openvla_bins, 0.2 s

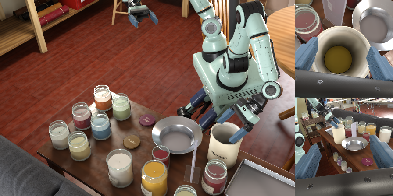R -7 -368 1530, 39 66 -65, -92 22 -33, 94. L 308 123 1219, -63 68 38, -24 -64 73, 94. Camera 1090, -3 -75 -66

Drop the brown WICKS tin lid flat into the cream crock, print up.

128 128 128 128 128 128 255 122 123 125 128 128 128 255
